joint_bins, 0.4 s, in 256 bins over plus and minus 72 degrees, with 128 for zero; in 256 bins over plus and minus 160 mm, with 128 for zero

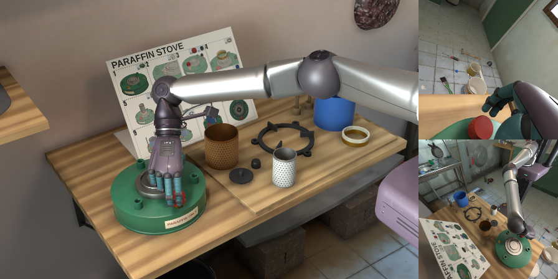R joints -12 97 80 34 -49 87 -105, 535 370 98, -1 0 -100, -83 55 0, 43, tips 15 18 124, 24 75 126, 6 76 126, -10 40 67, -21 39 60. Torso joints 804. Base. Camera -318 747 868, 73 -40 -56, -51 -86 -4

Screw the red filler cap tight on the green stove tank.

128 128 128 129 128 127 128 42 128 129 128 128 124 128 128 123 128 128 128 128 128 128 128 128 128 128 128
